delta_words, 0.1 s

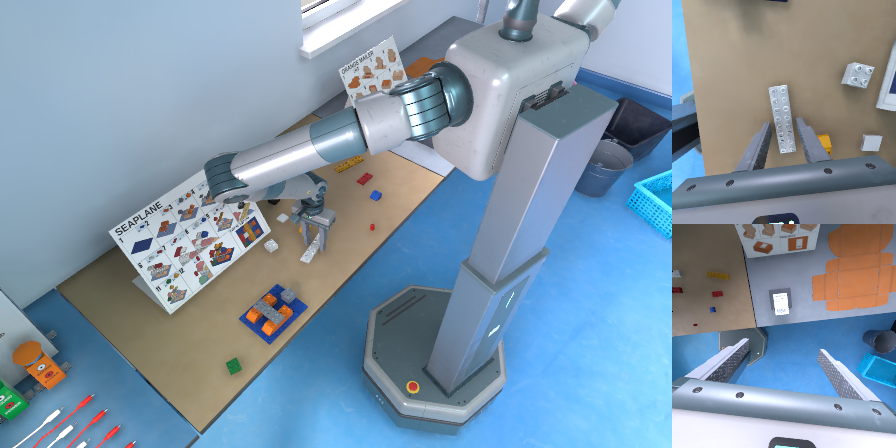R 510 619 1472, 0 100 0, 81 0 59, 128. L -66 1152 961, 1 100 0, -89 0 45, 47. Base. Camera 1168, 0 74 67, 100 0 0

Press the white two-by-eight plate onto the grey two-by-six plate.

R right 0 tipaway 0 L down 3 tipaway 0 close 40 B500500500
